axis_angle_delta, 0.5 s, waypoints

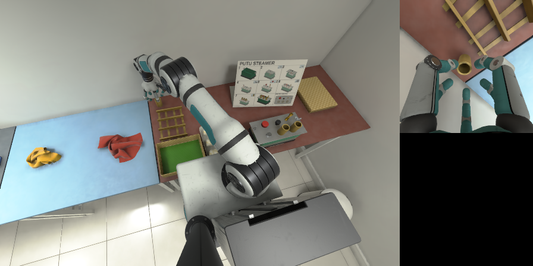R 715 270 110, 0 -1 -100, 11 99 -1, 61, tips 0 -38 146, 37 -12 146, 23 31 147, -23 31 147, -36 -12 147. Base. Camera 3 173 936, 41 -12 -90, -27 -96 0

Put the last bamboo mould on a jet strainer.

position: 0.2 0.3 -1.3; rotation: 0.39 0.66 0.64 0.3; gripper: 6.1; thumb: 0.0 0.0 0.0; index: 0.0 0.0 0.0; middle: 0.0 -0.1 0.0; ring: 0.0 -0.1 0.0; little: 0.0 0.0 0.0
base: 0.0 0.0 0.0
